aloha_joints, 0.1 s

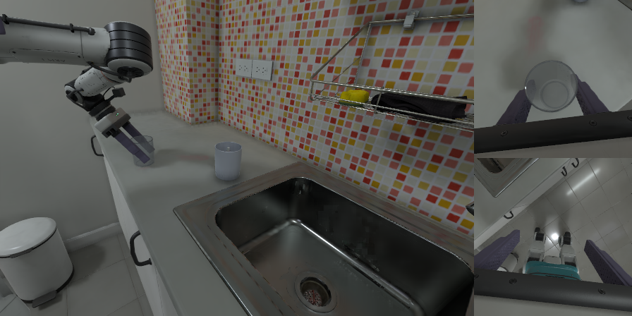R joints 134 3 -95 76 -47 98 -106, 370 44 555, 0 0 -100, 0 -100 0, 128. L joints 90 24 117 129 -49 -99 38, 228 555 220, 58 17 -80, 28 -96 0, 69. Torso joints 394. Camera 608 -65 537, -10 90 -43, 99 14 5
[1.571, 0.415, 2.035, 2.260, -0.860, -1.732, 0.658, 0.54, 2.331, 0.050, -1.653, 1.325, -0.822, 1.713, -1.844, 1.00, 0.394]

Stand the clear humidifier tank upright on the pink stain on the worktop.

[1.571, 0.415, 2.035, 2.260, -0.860, -1.733, 0.658, 0.85, 2.331, 0.050, -1.653, 1.324, -0.822, 1.713, -1.844, 1.00, 0.394]
